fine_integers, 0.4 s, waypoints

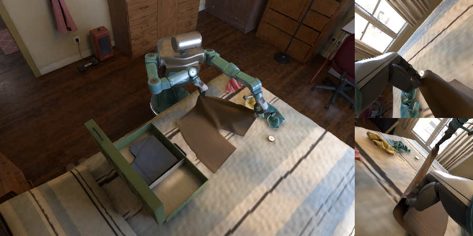R 474 113 157, -3 11 -99, 75 66 5, 0, tips 16 29 124, 20 42 123, 3 44 124. L 794 402 260, -7 8 -99, -80 -60 0, 0, tips 16 -29 124, 21 -45 124, 7 -44 124. Base. Camera 1597 -440 1409, -58 19 -79, 22 97 7
47364,11344,15745,-12524,-27933,-1379,0,1563,2931,12365,2027,4234,12271,318,4391,12360,79398,40194,26018,-27697,13775,1536,5,1573,-2913,12422,2141,-4472,12361,674,-4363,12370,0,0,0

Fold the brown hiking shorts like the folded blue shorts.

47329,11337,15656,-12560,-27955,-1352,0,1802,5428,11441,1808,2887,11505,498,3781,11984,79397,40237,26030,-27701,13775,1511,0,1860,-5843,11292,1799,-2900,11476,505,-3770,12014,10,-34,3
